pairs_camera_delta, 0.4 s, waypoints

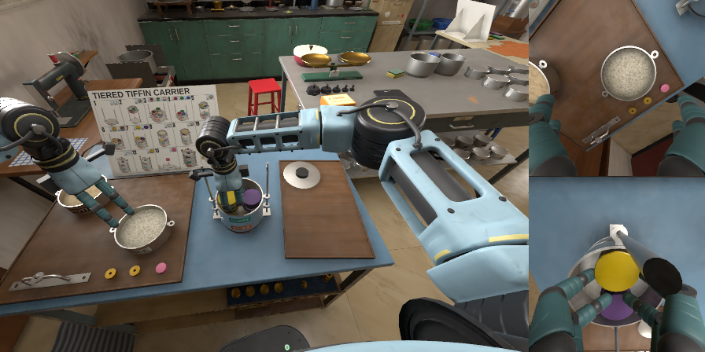R -85 59 589, 6 62 78, -11 -78 62, 52, tips 18 -33 131, 19 35 131, -19 16 127, -19 -14 126. L -385 63 489, 0 67 74, 84 41 -37, 112, tips 19 82 121, 19 -84 120, -19 -84 120, -19 84 120. Base. Head -15 48. Camera 582, 0 -67 -74

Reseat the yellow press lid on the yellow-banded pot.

R: position x=+0 y=-1 z=+1 rotation rx=+0.1 ry=-0.4 rz=+0.2 grip=-13 thumb thumb_x=+0 thumb_y=+1 thumb_z=+0 index index_x=+0 index_y=-2 index_z=+0 middle middle_x=+0 middle_y=+0 middle_z=+0 ring ring_x=+0 ring_y=-1 ring_z=+1 | L: position x=+0 y=-1 z=+1 rotation rx=-0.1 ry=+0.0 rz=+0.0 thumb thumb_x=+0 thumb_y=+2 thumb_z=-2 index index_x=+0 index_y=-1 index_z=+0 middle middle_x=+0 middle_y=-1 middle_z=+0 ring ring_x=+0 ring_y=+0 ring_z=+0 | base forward=+0 left=+0 turn_left=+0.0
